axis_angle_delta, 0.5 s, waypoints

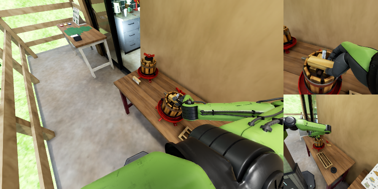R 344 -400 239, 43 2 -90, 28 -95 11, 22, tips 15 27 124, 23 64 126, 7 64 125, -10 43 55. Base. Head -23 53. Camera 119 -30 786, 56 -24 -80, -39 -92 0

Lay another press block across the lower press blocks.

position: 0.3 -0.6 -1.2; rotation: 0.96 -0.26 -0.09 2.7; gripper: 0.7; thumb: 0.2 1.6 -0.4; index: -0.1 -0.9 -0.3; middle: 0.0 -0.6 -0.2; ring: 0.0 0.0 0.0
head: 0.1 0.0
